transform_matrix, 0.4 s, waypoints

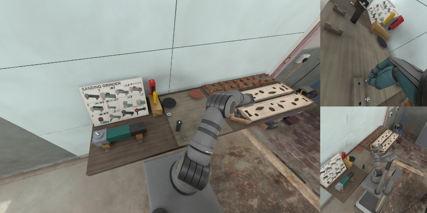R 360 -367 52, 5 -4 -100, 69 73 0, 1, tips 13 32 104, 17 46 105, 3 46 105. Base. Camera 14 137 675, 63 -17 -76, -27 -96 0
matrix: -0.725 0.687 0.047 0.360 0.686 0.726 -0.045 -0.367 -0.065 0.000 -0.998 0.052; gripper: 0.001; thumb: 0.013 0.032 0.104; index: 0.017 0.046 0.105; middle: 0.003 0.046 0.105
base: 0.000 0.000 0.000

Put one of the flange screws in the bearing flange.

matrix: -0.719 0.694 0.041 0.416 0.693 0.720 -0.035 -0.231 -0.054 0.003 -0.999 0.080; gripper: 0.000; thumb: 0.013 0.036 0.103; index: 0.017 0.043 0.104; middle: 0.003 0.044 0.104
